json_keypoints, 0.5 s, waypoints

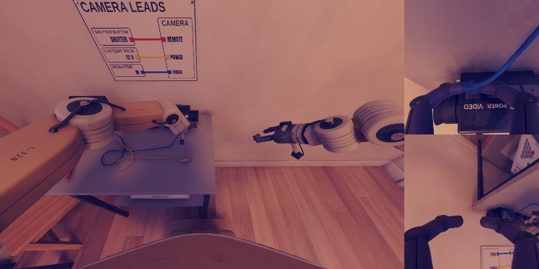R 449 -233 155, 61 35 -71, -50 86 0, 24, tips 0 -21 130, 0 20 131. L 603 86 30, 64 0 -77, 0 100 0, 15, tips 0 17 129, 0 -15 130. Base. Head 0 50. Camera 104 -2 564, 64 0 -77, 0 -100 0
{"right": {"points": [376.4, -275.2, 239.9, 460.6, -251.8, 154.7, 438.3, -213.7, 154.6], "thumb": [0.0, -20.6, 129.9], "index": [0.0, 20.1, 130.7]}, "left": {"points": [526.4, 86.0, 122.9, 602.9, 104.1, 30.5, 603.0, 68.8, 30.4], "thumb": [0.0, 16.8, 129.0], "index": [0.0, -15.1, 130.0]}, "base": [0.0, 0.0, 0.000], "head": [-0.002, 0.873]}

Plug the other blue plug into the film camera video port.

{"right": {"points": [376.5, -275.1, 239.8, 460.8, -252.1, 154.6, 438.3, -213.6, 154.5], "thumb": [0.0, -20.9, 129.9], "index": [0.0, 20.3, 130.7]}, "left": {"points": [537.2, 86.0, 123.4, 614.0, 96.5, 31.1, 614.1, 76.3, 31.2], "thumb": [0.0, 0.2, 118.6], "index": [0.0, 11.9, 111.4]}, "base": [0.1, -0.2, 0.000]}
